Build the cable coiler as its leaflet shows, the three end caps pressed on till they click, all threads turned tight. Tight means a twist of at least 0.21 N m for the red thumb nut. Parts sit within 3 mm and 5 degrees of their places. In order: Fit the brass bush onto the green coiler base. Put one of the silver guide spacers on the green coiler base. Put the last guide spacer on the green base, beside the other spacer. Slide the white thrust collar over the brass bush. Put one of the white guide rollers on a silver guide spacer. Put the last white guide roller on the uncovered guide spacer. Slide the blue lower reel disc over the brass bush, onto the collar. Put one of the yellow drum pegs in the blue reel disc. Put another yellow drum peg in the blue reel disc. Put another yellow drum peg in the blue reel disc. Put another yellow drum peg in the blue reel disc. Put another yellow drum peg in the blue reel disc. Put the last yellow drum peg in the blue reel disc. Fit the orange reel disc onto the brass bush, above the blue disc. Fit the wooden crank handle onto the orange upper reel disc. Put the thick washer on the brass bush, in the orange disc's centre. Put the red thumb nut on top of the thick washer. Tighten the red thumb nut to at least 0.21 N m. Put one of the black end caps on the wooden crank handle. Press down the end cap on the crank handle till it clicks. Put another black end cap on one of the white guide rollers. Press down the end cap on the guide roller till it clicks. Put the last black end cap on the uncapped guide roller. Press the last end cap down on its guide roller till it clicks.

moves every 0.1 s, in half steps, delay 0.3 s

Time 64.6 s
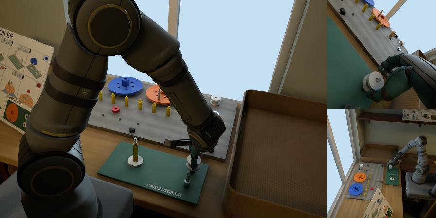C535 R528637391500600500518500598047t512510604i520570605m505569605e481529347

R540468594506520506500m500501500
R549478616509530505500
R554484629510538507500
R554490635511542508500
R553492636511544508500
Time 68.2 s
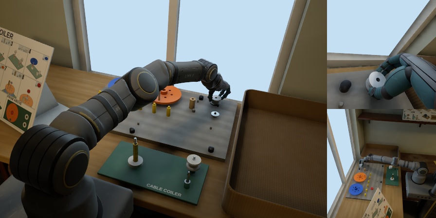C535 R558642480494595529590493542035t512515605i521562605m505562606e488586395

Rt501506499m500499499
Rt500504500i500498500
Rt500504500m500497500
hold
R500500497t500505499m500497499
Ri500497500
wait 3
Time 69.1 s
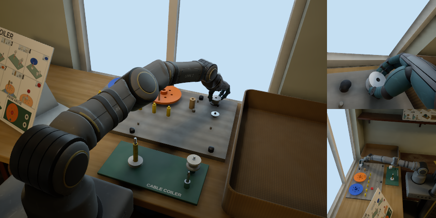C535 R558642480494595529591493542033t513516604i520562605m505561606e488586395

R500482500
R501466496
R500448480500496500500
R498442459500490500500
R493446438500476500500t500506500
R488458425499464501500e505382457
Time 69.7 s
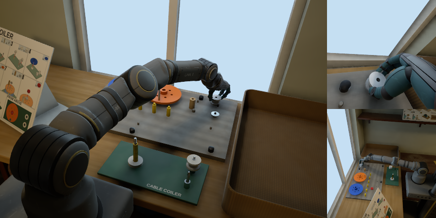C535 R558641480494595529590493542033t513516604i520561606m505561605e487585395

R485468417499454501500t500507499i499497499m500496499e526392439
R484474413500450500500t500508499i499496499e537406427
R482476408500446500500
R481476404500446500500
R477478400501446501500
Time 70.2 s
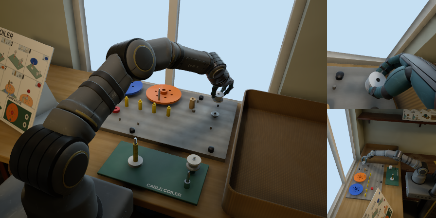C535 R557632469489595528583493555033t513516605i520561605m505561605e486564390

R475480396501446501500
R472482390501446501500
R469484388501446501500
R465486383501446501500
R463488382499446501500
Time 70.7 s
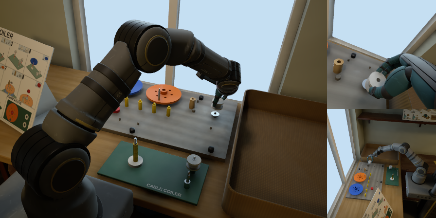C535 R553628450481595523559493580032t512516605i520561605m505561605e493550375

R459490381499446501500
R455490379499446501500
R452492379500446503500
R449492379500446503500
R448494381500448503500
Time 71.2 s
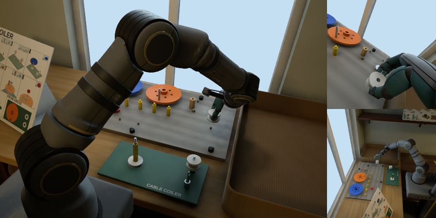C535 R546625428474596515527493596032t512516605i520561605m505561605e495543362

R446496382499448501500
R445498381499448501500
R444500382497448503500
R446504380497450503500
R449508382497458503500
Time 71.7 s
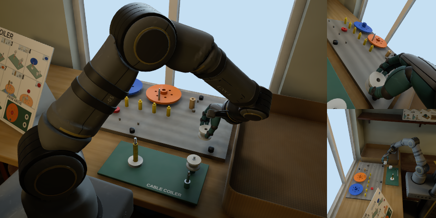C535 R535624405471596505492492599032t512516605i520561605m505561605e494538354

R461516399499470501500
R471520423499482501500
R485518452
R492510476
hold
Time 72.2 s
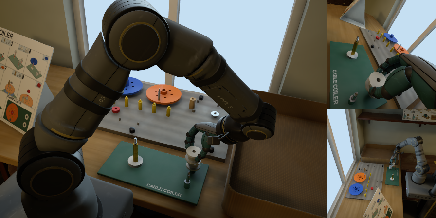C535 R525625382471596496462492592032t512516605i520561605m505561605e491535349

R500500497499500501500
hold
hold
R500506503494500494500
R499512504488500489500
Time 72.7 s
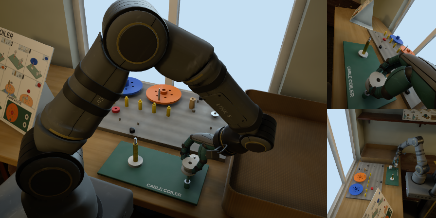C535 R523627376471595494458493591032t512516605i520561605m505561605e492535347

R496516507486500486500
R495516509484500488500
R497514509487500490500
R499512507489500495500
R500510503
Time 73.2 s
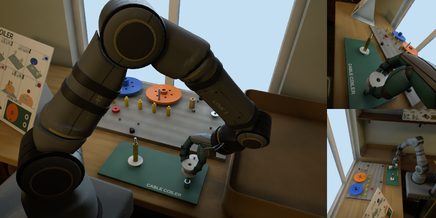C535 R523629377475596489458500591032t512516605i520561605m505561605e490534348

R500508500
R501504499
R501504496
R503502497506500503500
R504502496510500504500
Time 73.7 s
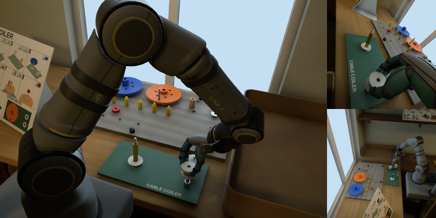C535 R523631377478596483458506591032t512516605i520561605m505561605e489534349

R504502496516500507500e514508500
R503504497516500507500
R501504499513500504500
hold
R500500500
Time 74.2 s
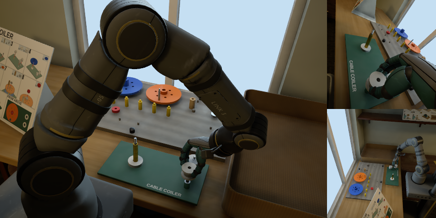C535 R523632376476596489458500591032t512516605i520561605m505561605e491535349

hold
hold
R500514500
R500528500
R500536500
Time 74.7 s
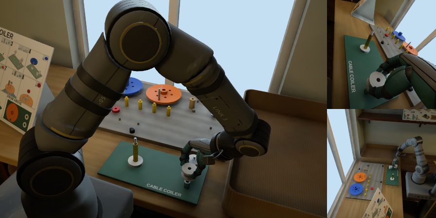C535 R523632376475597493458496591032t512516605i520561605m505561605e492536349

R501532501t500506499i500497500m500497500
R500522500t500502500i500499500m500499500
Rt500499500i500501500m500501500
Rt500498500i500501500
Rt500498500i500502500m500502500
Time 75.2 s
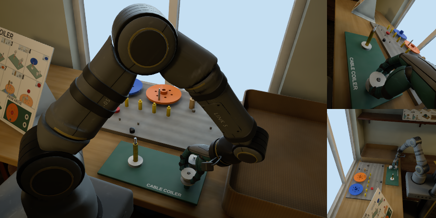C535 R523637376475596493458496591033t512516605i520561605m505562605e495538350

Rt500497500i500502500m500502500
Rt500495500i500506500m500506500
hold
hold
hold
hold
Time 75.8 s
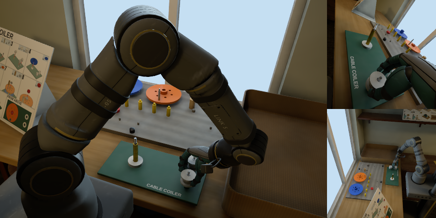C535 R523638376475597493458496591042t512511605i520566605m505567606e495538350

hold
R501484501t501500500
R501468501
R501440501
R499420501
R500406500499500501500
R499404501
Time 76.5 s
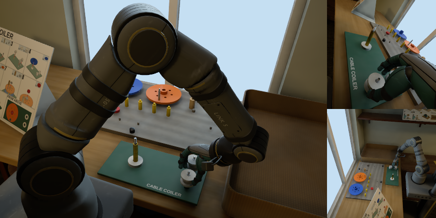C535 R523636376475597493458496591047t513510605i520569605m505569605e494537349

R500416500
R500434500
R500460500
hold
hold
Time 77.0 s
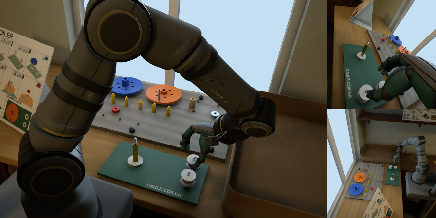C535 R523619376475596492459496591047t513510605i520569605m505569605e486532347

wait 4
R500500503
hold
hold
B500503500
B500513500
B500528500
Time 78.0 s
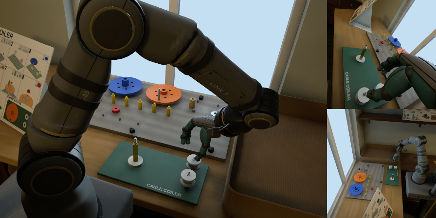C535 R523615376474596492459496591047t513510605i520569605m505569605e484530346

B500542500
B499552500
B499559500
B499563500
B499563500
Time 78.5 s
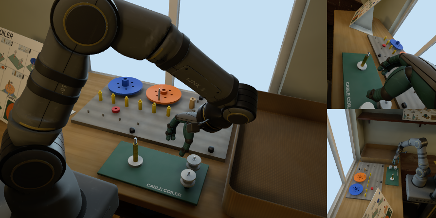C535 R511615381474596492459496591047t513510605i520569605m505569605e474530350

B499558500
B500550500
B500538500
B500524500
B500510500
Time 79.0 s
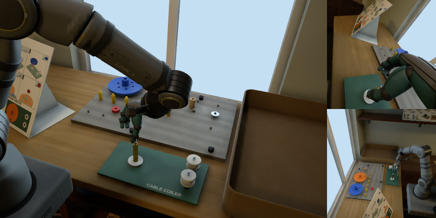C535 R481615391474596492458496591047t513510605i520569605m505569605e445530360

hold
hold
hold
R499500504
R500502520
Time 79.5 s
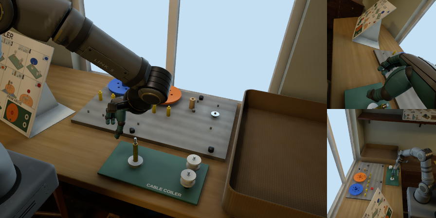C535 R474615394474596492459496591047t513510605i520569605m505569605e434530364

R505504541500502500500t500503500i500497500m500497500
R510508573500506497500i500498500m500498500
R515510600500514494500t500507499i499497499m500496499
R518514623498520493500t500501500i500499500m500499500
R519514637500526492500t500504500i500497500m500497500
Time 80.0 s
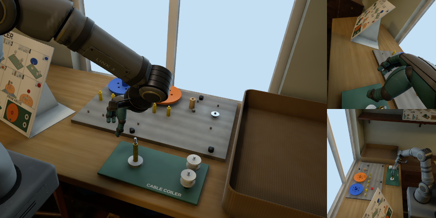C535 R474616398474596492459496591044t513511605i520567605m505568606e435531365

R516516643500530489500t500499500i500499500m500499500
R513516645500532489500
R510516645500532489500
R505514646500532489500m500501500
R499516646501532487500
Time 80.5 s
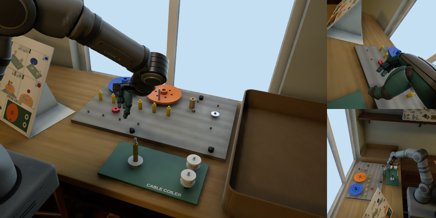C535 R477618422478597495472499596037t513514604i520564605m505564605e437533371

R495516647501532487500
R490516646501534487500
R486518645500534486500
R481518645500536486500
R476520643500536486500
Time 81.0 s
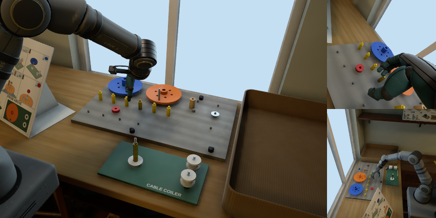C535 R478622450484599498493501600039t513513604i520565605m505565605e437537380

R473520643500538486500
R469522642501538484500
R468526638501536484500
R466526628500534486500
R471526605501524490500
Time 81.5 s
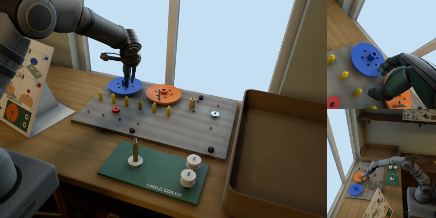C535 R474626477492600499517502599039t513513604i520565605m505565605e434544394

R475524578501514493500
R484518546
R492510523
R497504509501502499500
R500500503
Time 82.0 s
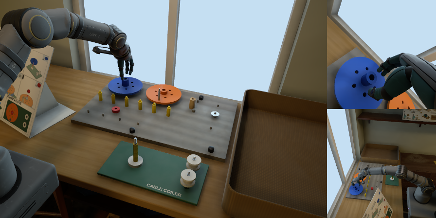C535 R469631499499600499534501594039t513513604i520565605m505565605e425557410

hold
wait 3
R503498497
hold
hold
hold
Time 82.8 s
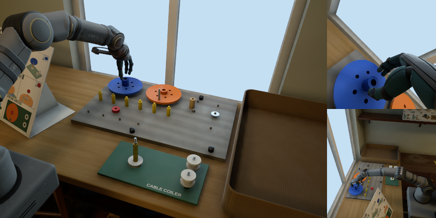C535 R468632501500600500535500594039t513513604i520565605m505565605e424560412

hold
R501514499
R501528499t500502500i500498500m500498500
R501536499t500505500i500496500m500495500
R500534500
Rt500504500i500496500m500495500
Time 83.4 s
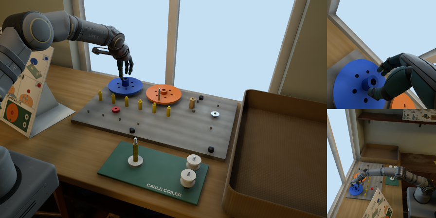C535 R469632500500600500535500594039t513513604i520565605m505565605e424560411

Rt500504500i500496500m500495500
R501504499i500496500m500495500
Rt500503500i500496500m500495500
Rt500499500i500496500m501500500
Rt500502499i500501500m500499499
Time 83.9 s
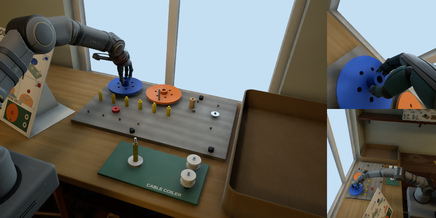C535 R468637500500600500535500594027t513519604i520559605m505558605e425562412

Rt500509498i500498499m500496498
Rt501515497i499496499m499493498
R500496500i499495499
R500482500i499494499
R501466496t500510498i500495499
R508448477
R516440452
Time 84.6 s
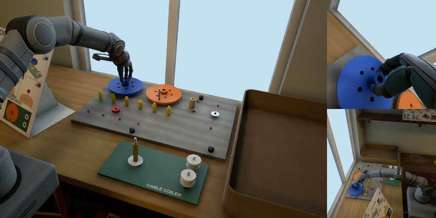C535 R468638500500600500535500594022t513521604i520557605m505557605e425562412

R528438419i499495499
R536442390t501513497i499494499m500493498e503410431
R541448370t501515496i499494498m500492497
R545456358i499493498
R543462353t501516496i499492498m500490497
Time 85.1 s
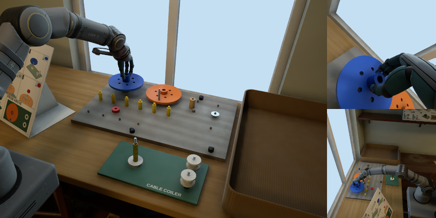C535 R470629495500600500535500594022t513521604i520556605m505556605e425554408

R543466351
R541470351499502501500
R539472349
R535476348
R532478345
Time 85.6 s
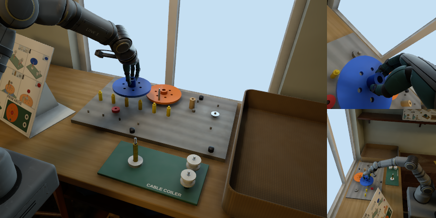C535 R479621468500600500535500594022t513521604i520555605m505556606e427538391

R529482345
R525484344
R519488344
R512490343
R505494347500502500500
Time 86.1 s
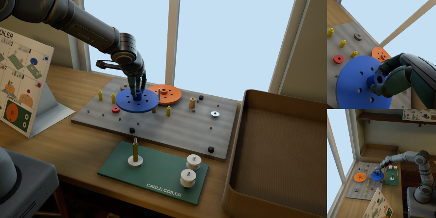C535 R485616439500600500536500593022t513521605i520555605m505556606e425529374

R498500354
R495510381
R494516414
R496516449
hold
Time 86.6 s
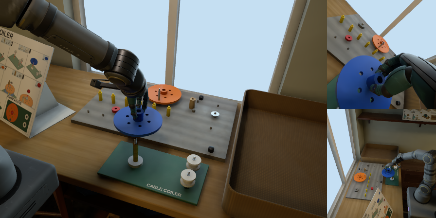C535 R488615409500600501537499593022t513521605i520555605m505556606e419525362

hold
hold
hold
hold
hold
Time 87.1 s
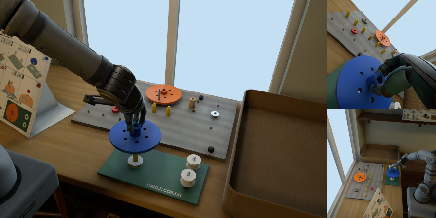C535 R487617398500600501537500593022t513521605i520555605m505556606e418525359

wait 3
R499504501497502497500
R497510503498506496500
R497518503498506496500
R500524503497504497500
R503526506490502502500
R506524511483500506500
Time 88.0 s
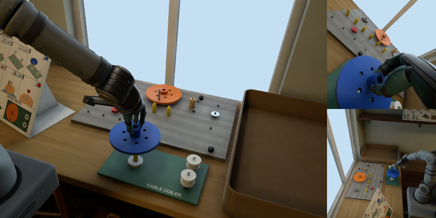C535 R487618398501600499538500592022t513521605i520555605m505556606e418525359

R506518511482500507500
R503514508486500506500
R502508504
R500506503
R500504500
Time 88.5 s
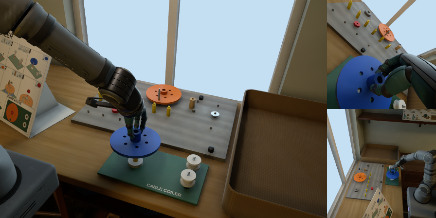C535 R487623399499600492539508592022t513521605i520555605m505556606e420525361

R500504497
R498502496
R497502494
R497502494504500498500
R498502496510500496500
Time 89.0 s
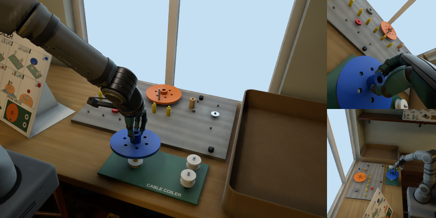C535 R487624399498599490539510592021t513521605i520555605m505556606e421526363

R500502497514500494500
R500502497517500494500
R501502499513500495500
hold
hold
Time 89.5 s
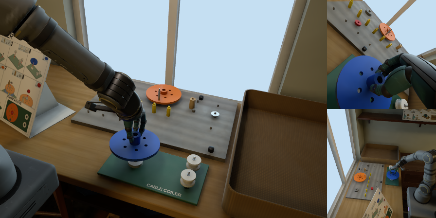C535 R486624398500600494539505592022t513521605i520555605m505556606e421526362

R500500500
hold
hold
R500518500
R501540501
R501564501
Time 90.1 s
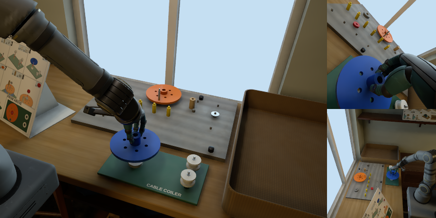C535 R486625398502600499539500592022t513521605i520555605m505556606e421526361

R500578503
R499570501
R500556500t501513497i499495499m500493497
R500532500t500504499i500498499m500497499
Rt500499500i500501500m500501500
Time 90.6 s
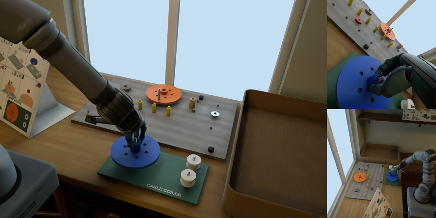C535 R487633398501600499539500592022t513521605i520555605m505556606e427528364

R500504500501500499500t500499500i500501500m500501500
Rt500499500i500502500m500502500
Rt500498500i500503500m500502500
Rt500495500i500506500m500507500
Rt500494500i500507500m500507500
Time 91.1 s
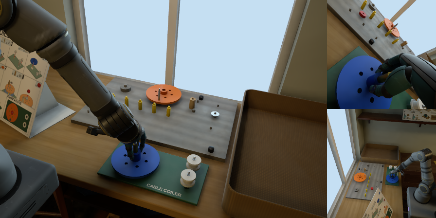C535 R487640398502600499539501592024t513519605i520556605m505557606e432530366

Rt500496500m500505499
hold
hold
hold
hold
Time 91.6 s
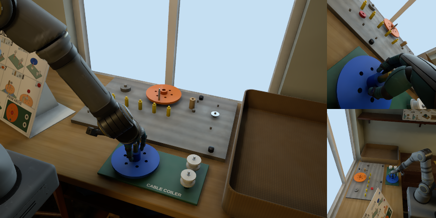C535 R486640398502600499539500592037t513514605i520564605m505564606e432530366

hold
R501480501
R501458501
R500426503
R499402501
R500396503
R504406507t500505500i500497500m500498500
R515430531499502501500t500507500i500495500m500495500
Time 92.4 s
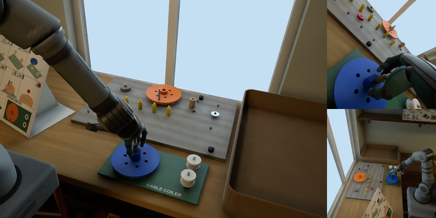C535 R487635398502600499539500592038t513514605i520565605m505565605e429528365

R531454557499506501500
R546478591499510501500t500505500i500495500m500495500
R555496613499516501500t500501500i499499500m500499500
R558510627501518501500t500506499i499497500m500498500
R558518633503520500500t500501500i500498500m500498500
